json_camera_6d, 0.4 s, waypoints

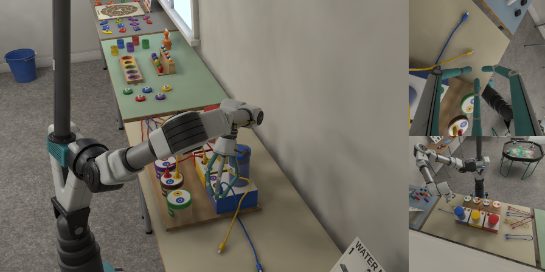R 46 200 1588, -16 97 19, -93 -8 -36, 29, tips 0 -21 199, 18 10 200, -18 10 199. Base. Camera 1224, -3 -84 -54
{"arm": {"position": [0.046, 0.200, 1.588], "rotation": [0.331, 0.235, -0.914, -0.930, -0.083, -0.358], "gripper": 0.029, "thumb": [0.000, -0.021, 0.199], "index": [0.018, 0.010, 0.200], "middle": [-0.018, 0.010, 0.199]}, "base": [0.000, 0.000, 0.000]}

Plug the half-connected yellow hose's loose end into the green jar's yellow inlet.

{"arm": {"position": [0.055, 0.346, 1.642], "rotation": [0.079, 0.174, -0.982, -0.982, -0.157, -0.107], "gripper": 0.028, "thumb": [0.000, -0.021, 0.199], "index": [0.018, 0.010, 0.200], "middle": [-0.018, 0.010, 0.199]}, "base": [0.000, 0.000, 0.000]}
